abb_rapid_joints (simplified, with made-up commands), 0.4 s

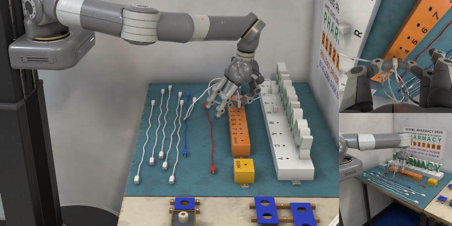R joints 32 90 77 81 128 -95 38, 661 102 864, -12 6 -99, -79 -61 6, 6, tips 0 -17 157, 30 95 176, 0 12 159, -30 98 175. Torso joints 843. Base. Camera 768 -1593 1660, -18 88 -44, 98 18 -3
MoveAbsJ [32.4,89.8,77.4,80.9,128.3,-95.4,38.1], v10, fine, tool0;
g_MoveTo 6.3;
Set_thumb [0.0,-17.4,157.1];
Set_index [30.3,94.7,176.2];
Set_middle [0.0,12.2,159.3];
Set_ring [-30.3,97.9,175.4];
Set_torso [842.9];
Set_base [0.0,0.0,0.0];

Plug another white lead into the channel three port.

MoveAbsJ [31.9,89.7,76.1,81.8,125.6,-93.9,39.3], v30, fine, tool0;
g_MoveTo 0.0;
Set_thumb [0.0,-2.1,147.8];
Set_index [30.3,94.3,176.4];
Set_middle [0.0,-11.9,143.9];
Set_ring [-30.3,98.3,175.2];
